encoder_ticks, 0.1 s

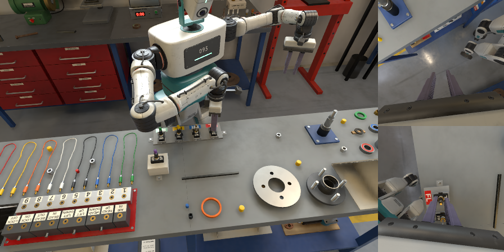R joints 86 33 -82 122 91 -97 -136, 345 -98 58, 0 0 -100, 70 -71 0, 23. L joints 92 81 -71 115 -81 108 -18, 360 400 142, 0 0 -100, -79 -61 0, 34. Torso joints 352. Base. Camera 839 -594 797, -55 40 -73, 61 79 -3
3030,2426,1115,3440,3080,945,504,23,3089,2975,1237,3353,1124,3278,1847,34,352,0,0,2048

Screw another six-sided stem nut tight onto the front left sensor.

3028,2429,1117,3442,3080,947,479,23,3089,2975,1237,3353,1124,3278,1847,34,352,0,0,2048
